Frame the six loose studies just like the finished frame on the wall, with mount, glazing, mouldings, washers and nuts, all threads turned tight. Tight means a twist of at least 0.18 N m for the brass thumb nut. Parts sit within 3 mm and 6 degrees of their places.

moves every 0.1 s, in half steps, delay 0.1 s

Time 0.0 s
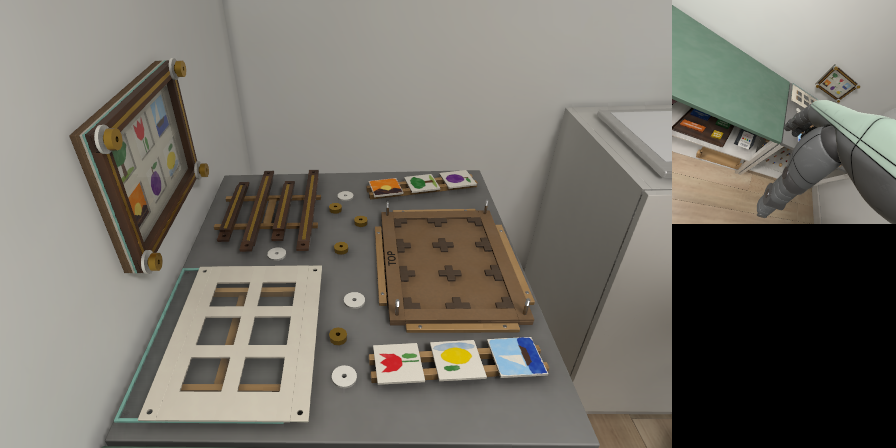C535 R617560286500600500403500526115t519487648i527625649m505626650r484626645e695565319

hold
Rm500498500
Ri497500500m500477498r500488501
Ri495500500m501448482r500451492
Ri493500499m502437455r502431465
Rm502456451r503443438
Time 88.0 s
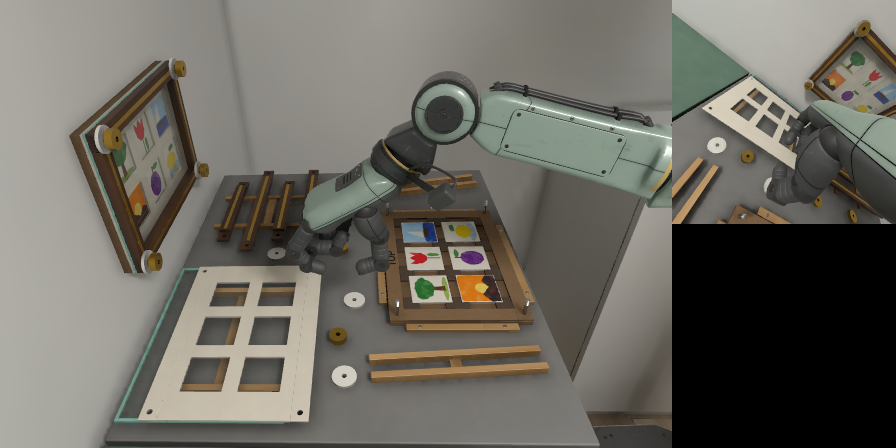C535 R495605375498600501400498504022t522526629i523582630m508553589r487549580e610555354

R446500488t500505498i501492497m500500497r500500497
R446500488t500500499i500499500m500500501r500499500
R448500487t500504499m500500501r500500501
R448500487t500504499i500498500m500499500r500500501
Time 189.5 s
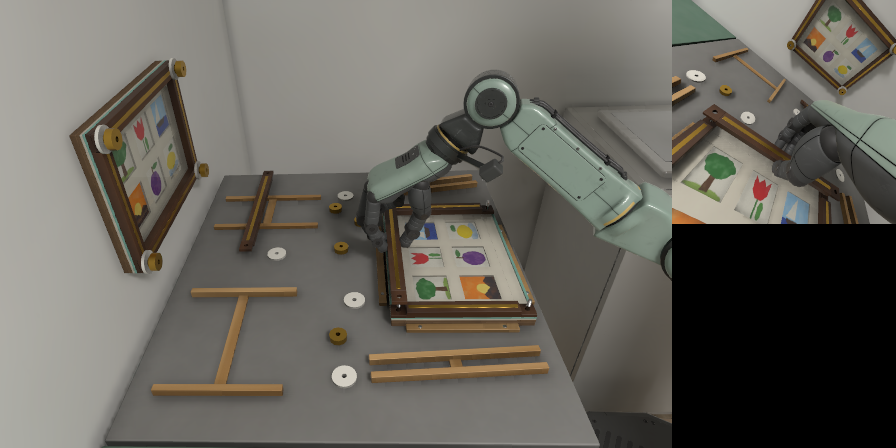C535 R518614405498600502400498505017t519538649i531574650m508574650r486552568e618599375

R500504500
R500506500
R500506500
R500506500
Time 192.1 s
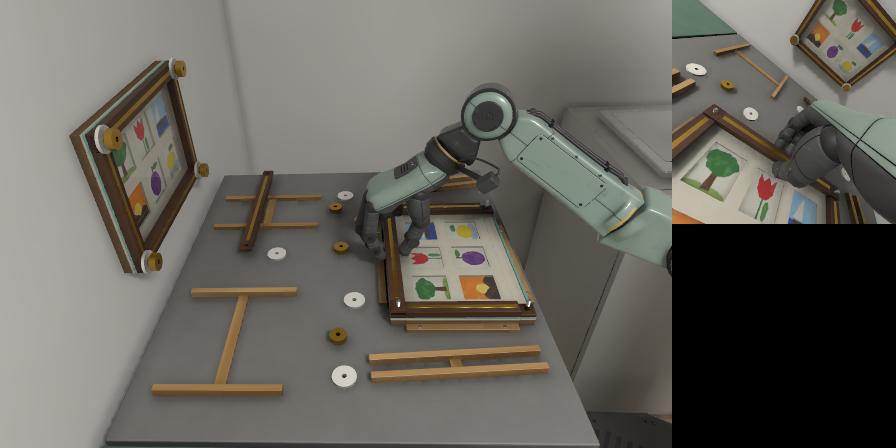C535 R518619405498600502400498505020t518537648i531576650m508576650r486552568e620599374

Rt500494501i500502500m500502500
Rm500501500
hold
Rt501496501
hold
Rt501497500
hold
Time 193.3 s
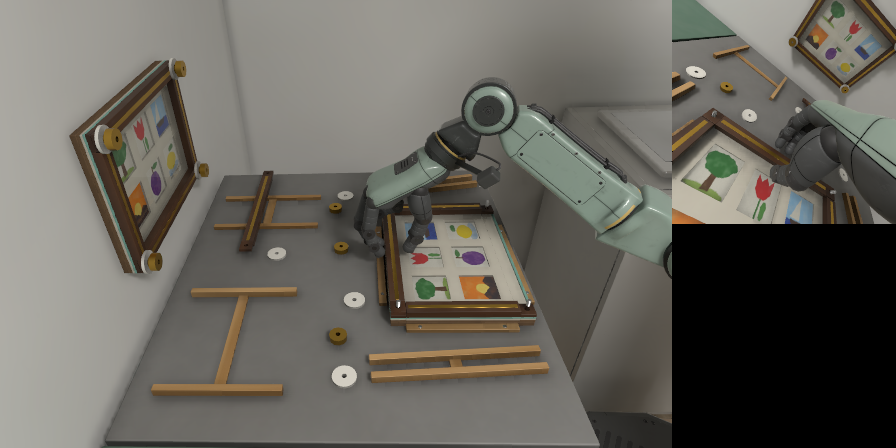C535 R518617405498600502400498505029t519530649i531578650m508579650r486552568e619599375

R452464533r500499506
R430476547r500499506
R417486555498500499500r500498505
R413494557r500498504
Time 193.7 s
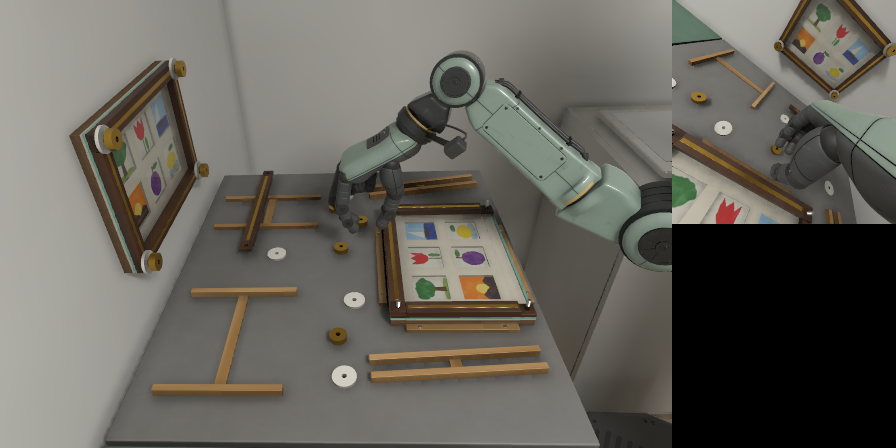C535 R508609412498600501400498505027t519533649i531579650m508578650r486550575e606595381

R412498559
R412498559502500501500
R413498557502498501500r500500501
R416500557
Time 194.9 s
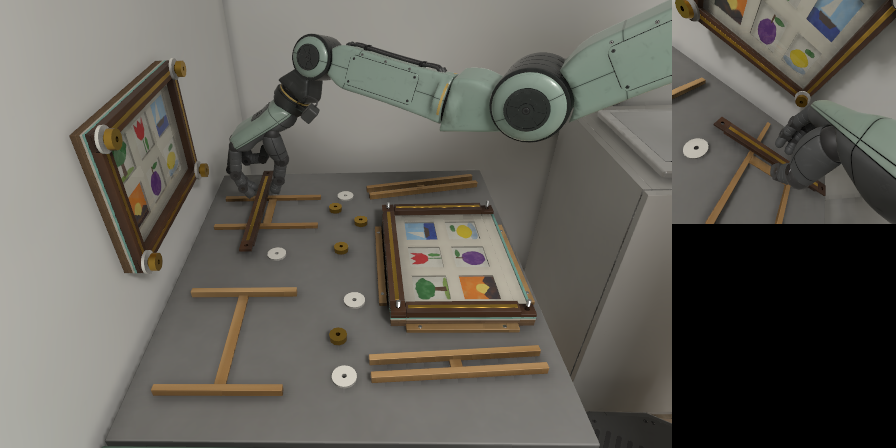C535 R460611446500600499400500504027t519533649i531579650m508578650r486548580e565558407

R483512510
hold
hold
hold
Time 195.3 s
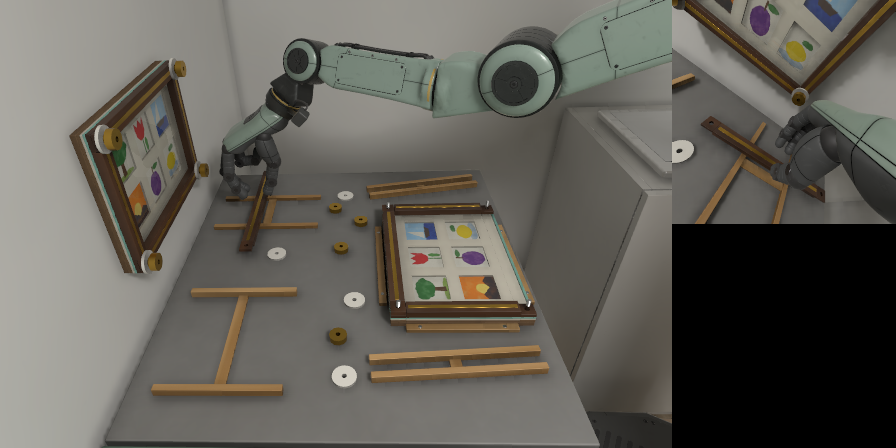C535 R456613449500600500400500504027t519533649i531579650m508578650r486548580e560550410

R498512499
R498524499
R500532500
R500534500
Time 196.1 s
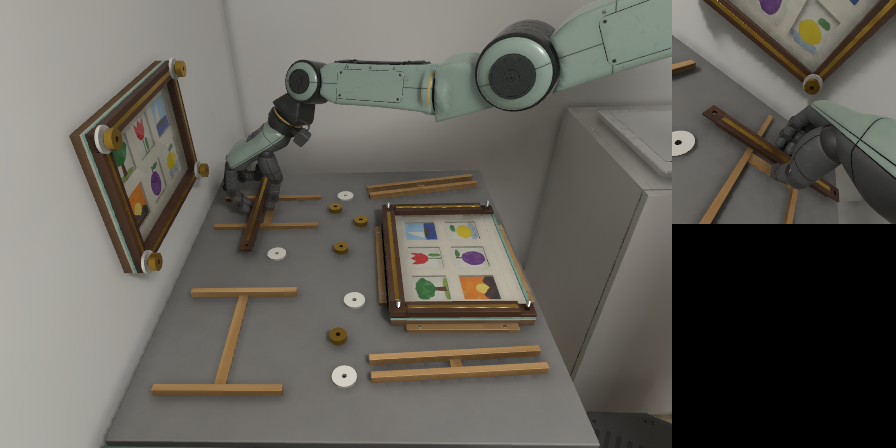C535 R456622448500600500400500504027t519533649i531579650m508578650r486548580e559548410

hold
hold
Rt500502500i500498500m501499500
Rt500506500i500495500m501495500
Rm500495500
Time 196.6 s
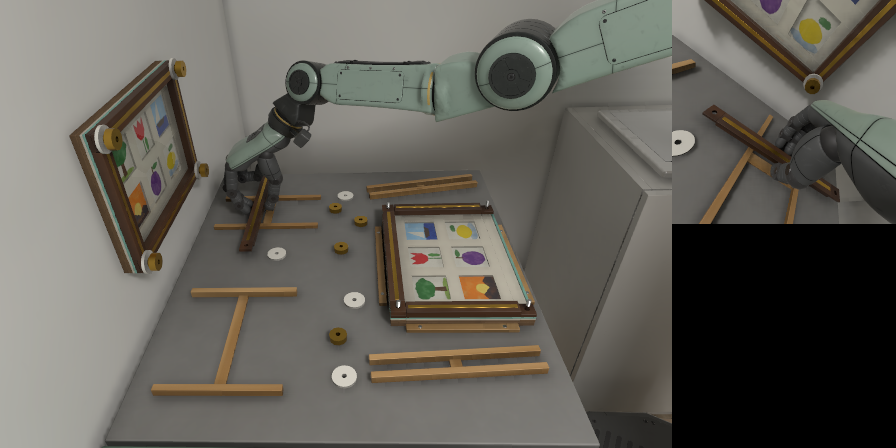C535 R456622448500600500400500504025t519534649i531578650m508578650r486548580e559547410

Rt500505500i500495500m500495500
Rt500503499i499499499m500499499
Rt501509497i499497499m500497498r500500498
Rt501515495i499494498m499494497r500500496
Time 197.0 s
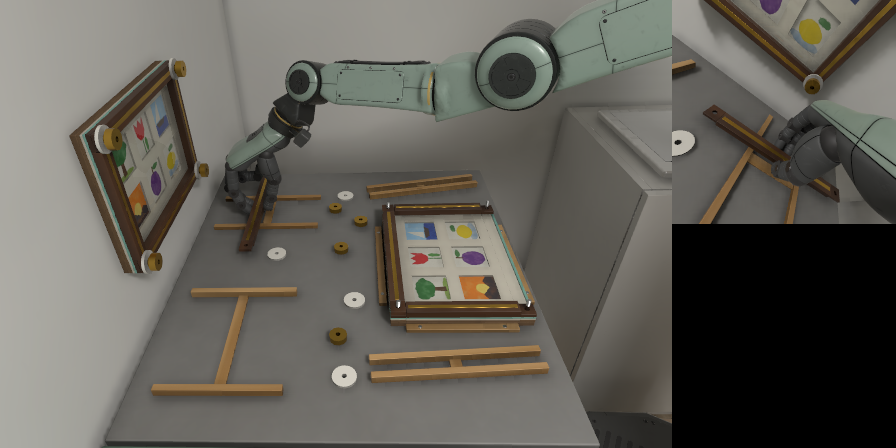C535 R456622448500600500400500504019t519537649i531575650m509575650r486548580e559547410

Rt501516495i499492498m499493497
Rt501514496r500500496
Rm500492497r500500497
Rr500500497
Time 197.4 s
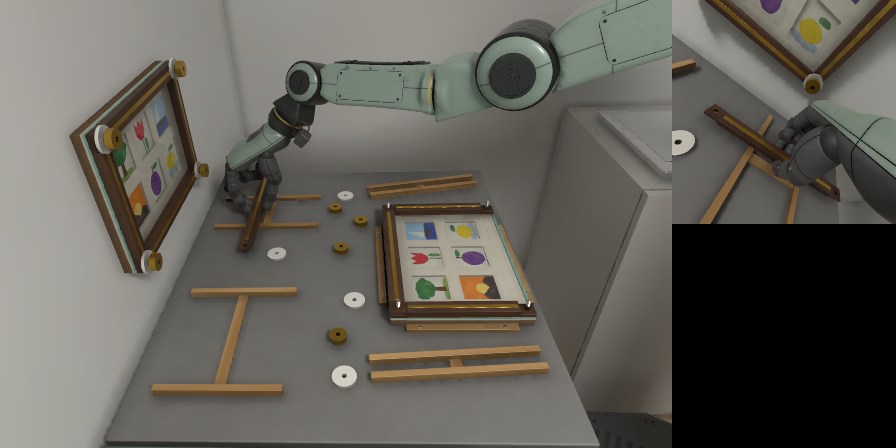C535 R456622448500600500400500504017t519539648i531575650m508575650r487548575e559547410

Rr500501497
hold
Rr500501497
R500496500
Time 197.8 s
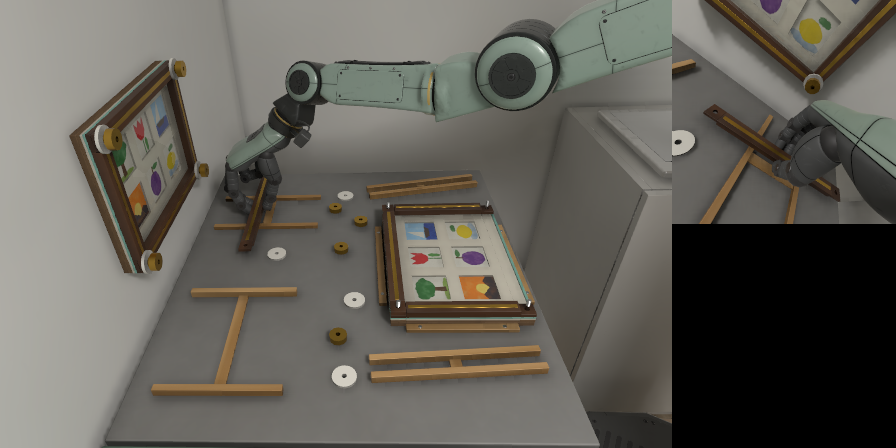C535 R456622448500600500400500504017t519538648i531574650m509575650r486549571e559547410

R500488500r500501497
R504474498
R511464495
R523462491r500501499
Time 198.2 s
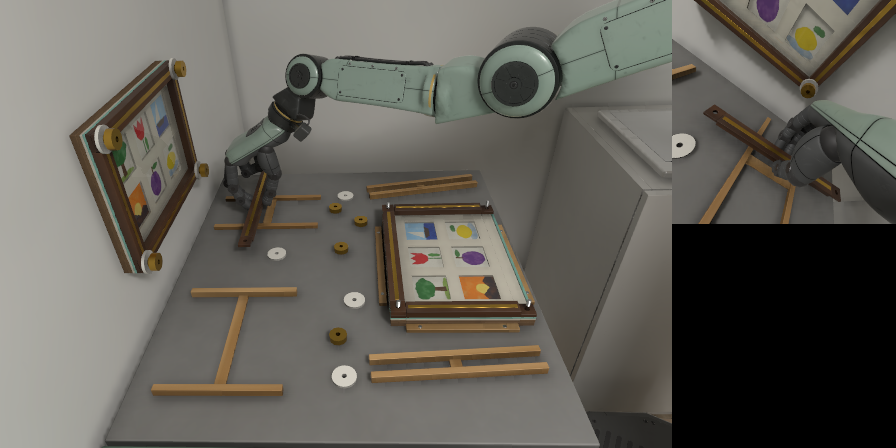C535 R456618448500600500400500504017t519538648i531574650m509575650r486550568e560550410

R532464488
R536466486
R543472483
R556482477
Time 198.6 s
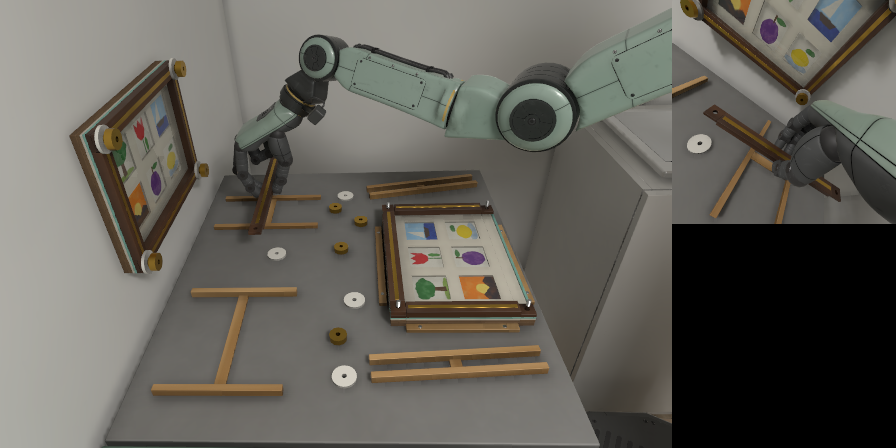C535 R462611446499600500400499504017t519538648i531574650m509575650r486551567e567561406

R563490475
R572494471
R582498468
R568502474
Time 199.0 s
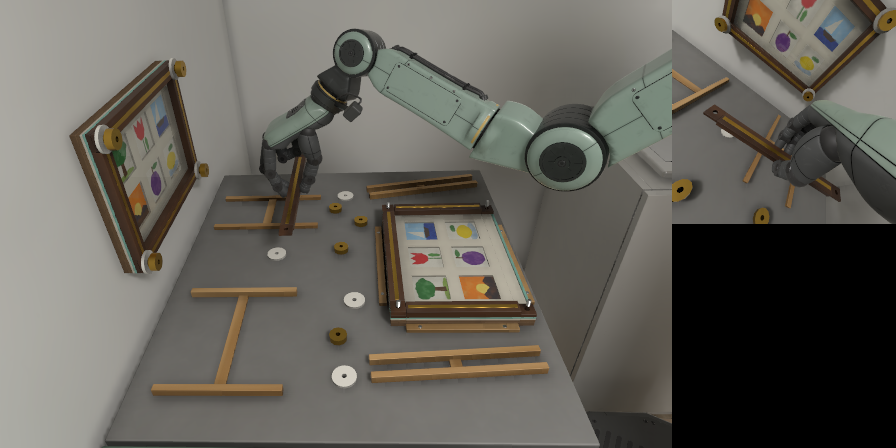C535 R478608439499600501400499504017t519538648i531574650m509575650r486551567e578574401

R546502482
R523502491
hold
hold
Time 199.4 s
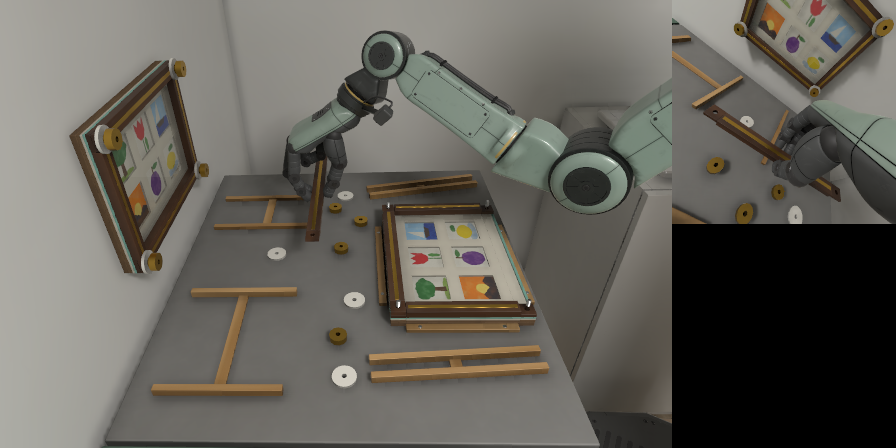C535 R487608436499600500400499504017t519538648i531574650m509575650r486551567e586581397

hold
hold
R497500501
R496500502 B498500500
R492500504 B496500500
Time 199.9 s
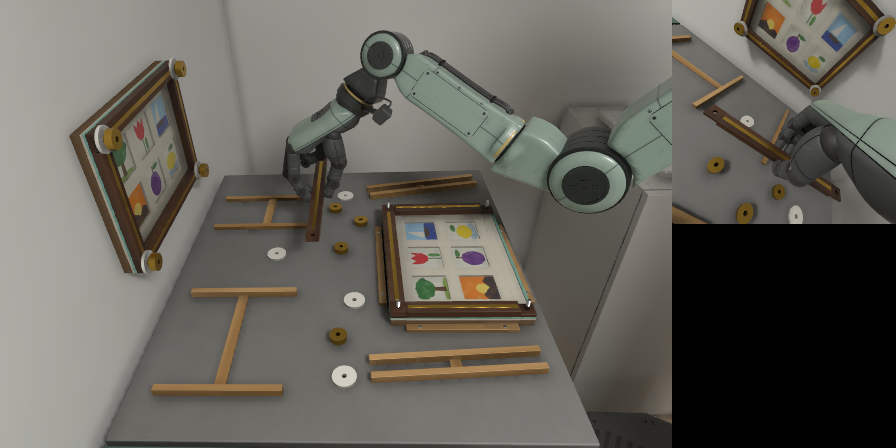C535 R487608436500600500400500504017t519538648i531574650m509575650r486551567e586581397

R491498506 B494500499
R490496508 B492500499
R486498510 B491500500
R483500510 B490500500
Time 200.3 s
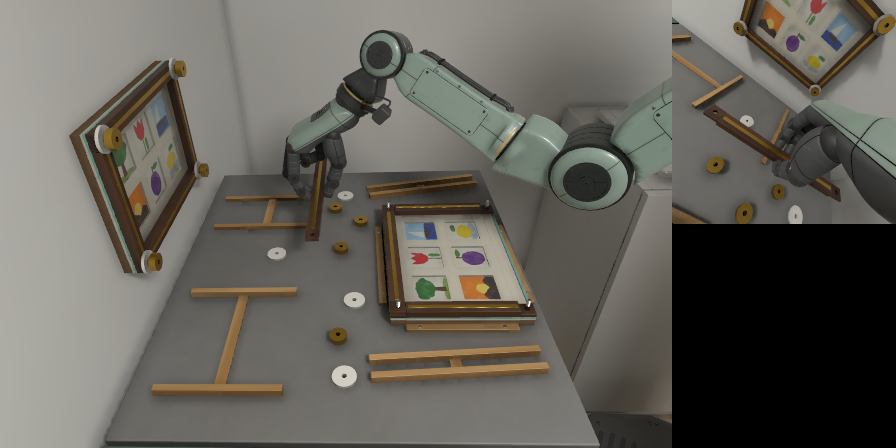C535 R487608436500600500400500504017t519538648i531574650m509575650r486551567e586579397

R481500511 B489500500
R479498513 B487500500
R478498514 B486500500
R477498516 B486500500
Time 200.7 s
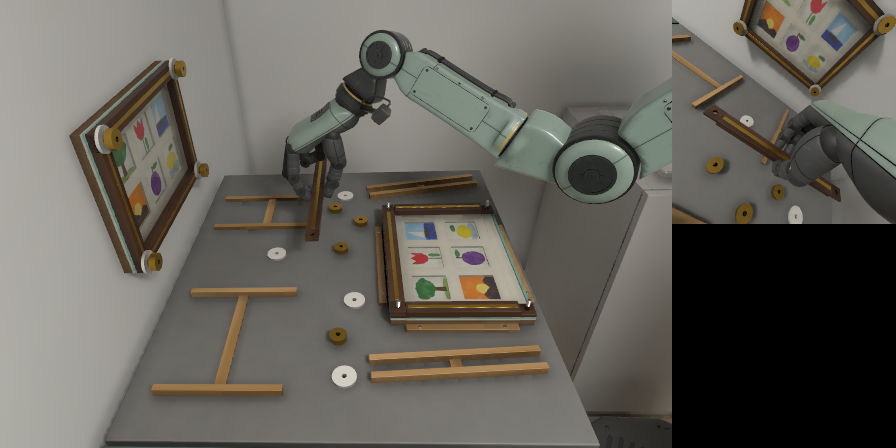C535 R487608436500600500400500504017t519538648i531574650m509575650r486551567e587576397

R477500516 B485500500
R474500517 B484500500
R474498517 B484500500
R474496517 B484500500
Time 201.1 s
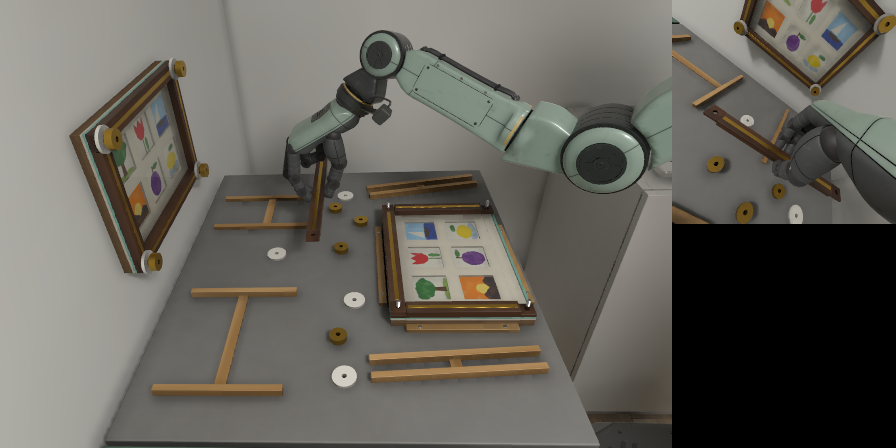C535 R487608436501600500400501504017t519538648i531574650m509575650r486551567e588571396

R474500517 B484500500
R474500517 B484500500
R474498517 B485500500
R476498515 B486500499
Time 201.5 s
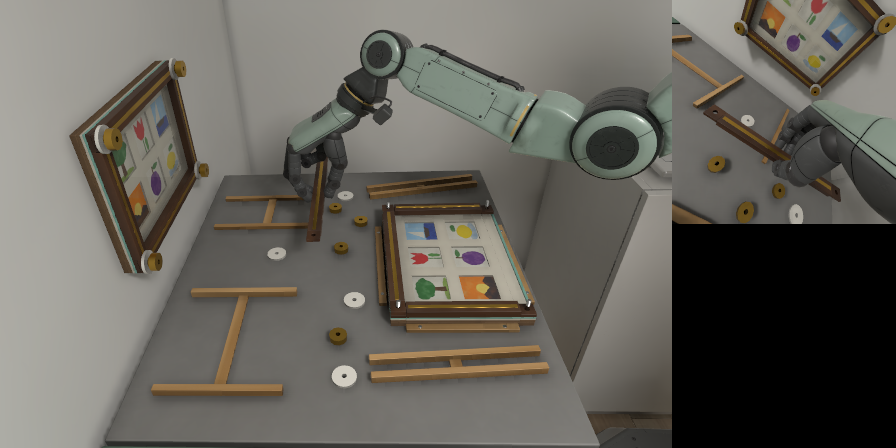C535 R487608436500600500400500504017t519538648i531574650m509575650r486551567e589565395

R478500514 B486500499
R478500514 B487500500
R482498512 B488500500
R483498510 B489500500
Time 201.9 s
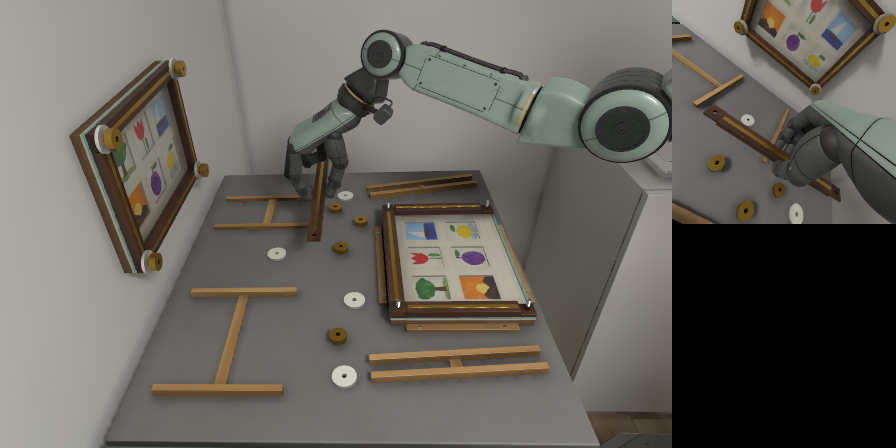C535 R487608436501600500400501504017t519538648i531574650m509575650r486551567e590559394

R486502510 B491500500
R487498508 B493500500
R490498508 B494500500
R491500506 B495500500
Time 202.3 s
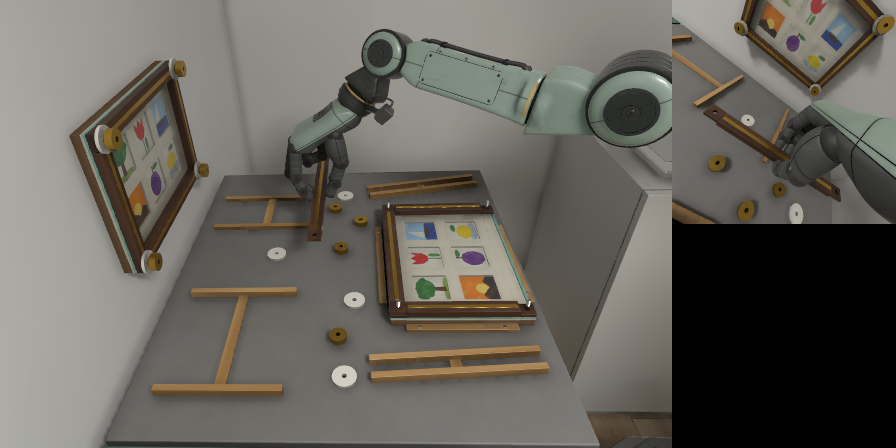C535 R488608436500600500400500504017t519538648i531574650m509575650r486551567e591554394

hold
B499500500
hold
hold
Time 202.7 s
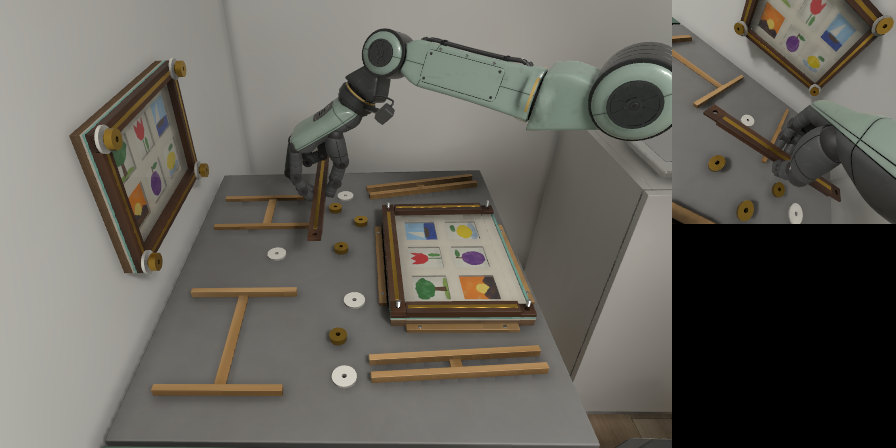C535 R488608436500600500400500504017t519538648i531574650m509575650r486551567e591552394

hold
R518498491
R538500482
R552502477
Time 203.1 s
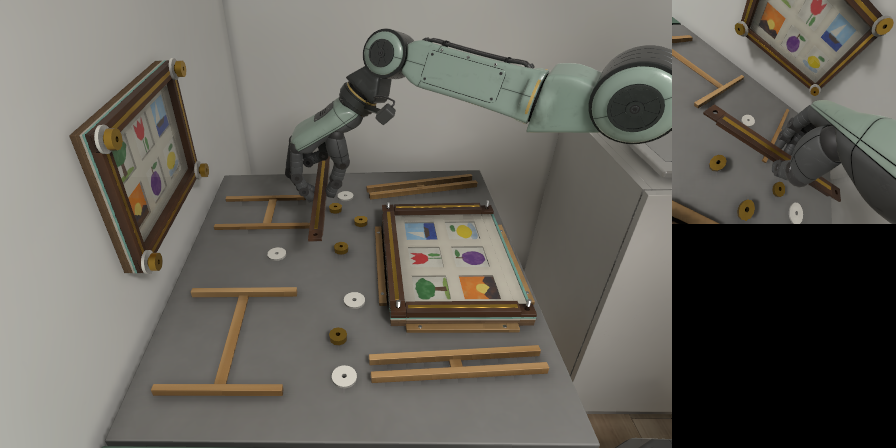C535 R489608435500600500400500504017t519538648i531574650m509575650r486551567e592554393

R561500474
R567500473
R573500470
R582500468
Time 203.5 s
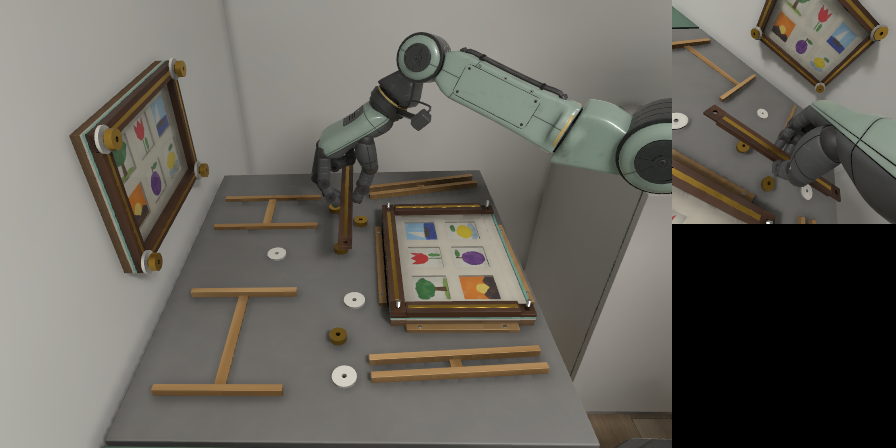C535 R502608429499600501400499504017t519538648i531574650m509575650r486551567e603570387

R592502463
R601502462
R604502459
R604502459
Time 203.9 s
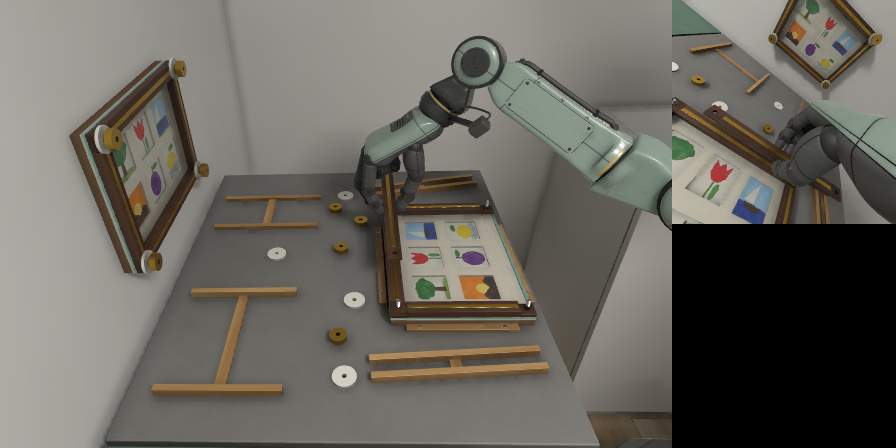C535 R518608422499600501400499504017t519538648i531574650m509575650r486551567e618584380

R604502459
R606500458
R606504458
R602510460
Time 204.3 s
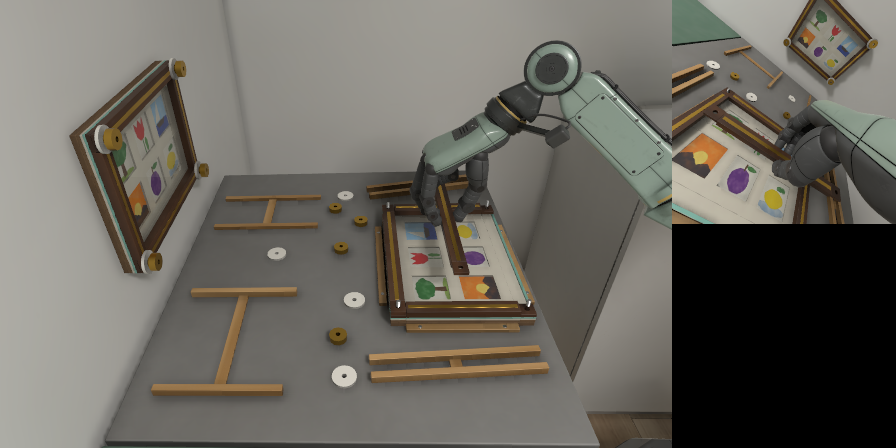C535 R544608412499600501400499504017t519538648i531574650m509575650r486551567e635594370

R586514466
R562514476
R536512486
R516506494
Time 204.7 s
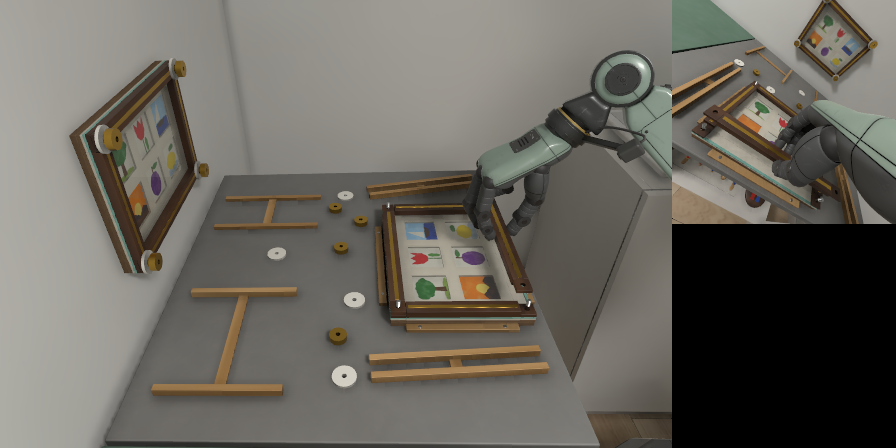C535 R562610404499600501400499504017t519538648i531574650m509575650r486551567e649599361

hold
hold
hold
hold
hold
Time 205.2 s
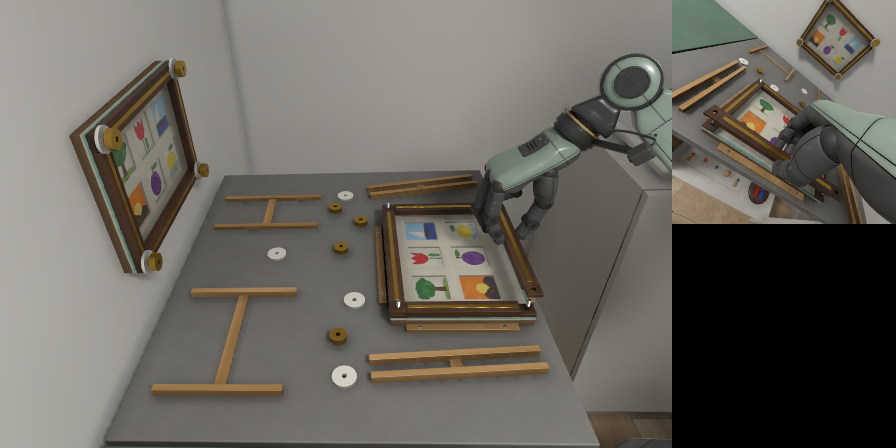C535 R564611404500600500400500504017t519538648i531574650m509575650r486551567e650599360

R498500499
hold
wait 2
R500506500501500503500
R502512501499500504500
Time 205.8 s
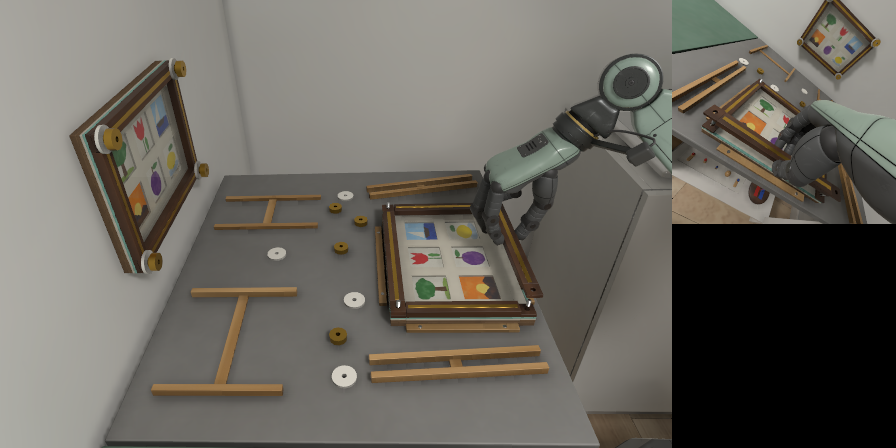C535 R564611403500600500400500504017t519538648i531574650m509575650r486551567e650599360

R502514501
R500512500501500503500
R500508500
hold
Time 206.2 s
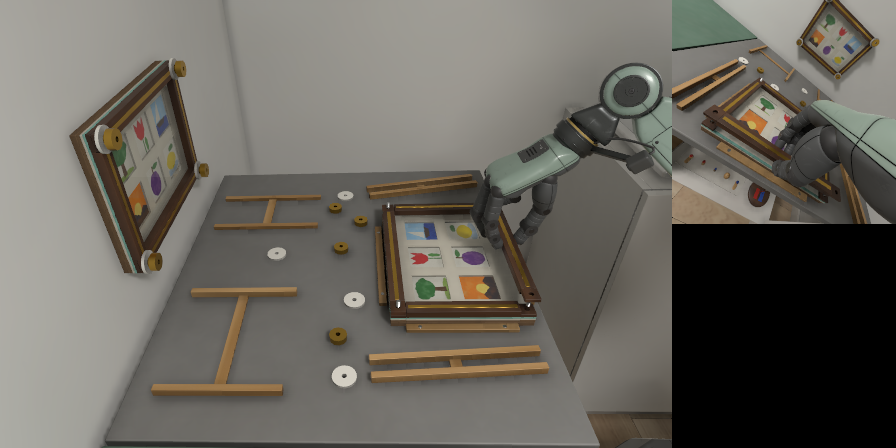C535 R564614404498600500400498504017t519538648i531574650m509575650r486551567e652599358

hold
R498502499
R498504499
R500506500
R500506500
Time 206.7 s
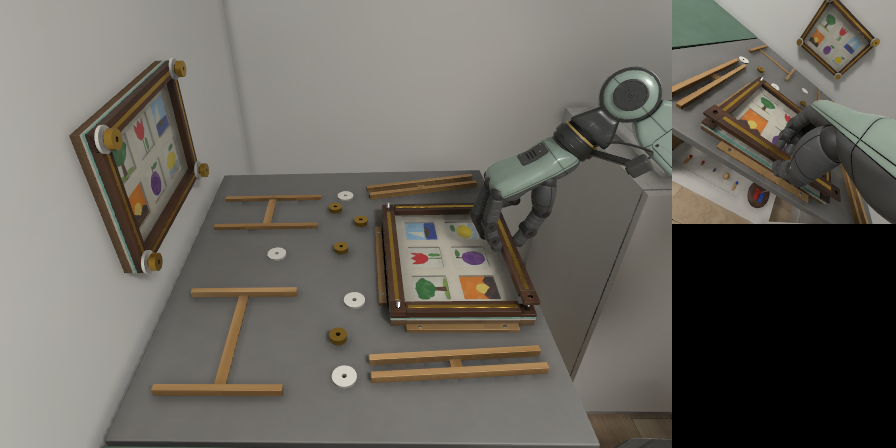C535 R564615404497600500400497504017t519538648i531574650m509575650r486551567e653600358

R501506498499500502500
R501504498
R500502500
hold
